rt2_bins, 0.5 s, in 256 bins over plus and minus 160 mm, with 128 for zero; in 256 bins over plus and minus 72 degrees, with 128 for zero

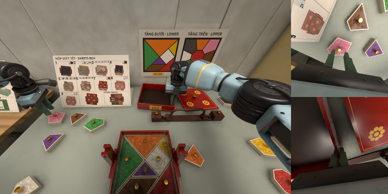R 641 -167 30, -20 2 -98, -13 -99 1, 6. L 540 484 77, 0 0 -100, -95 -33 0, 29. Base. Head 0 41. Camera 220 0 449, 75 0 -66, 0 -100 0

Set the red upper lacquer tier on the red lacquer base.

0 127 128 190 128 128 128 255 128 128 128 128 128 128 189 128 128 128 128 128
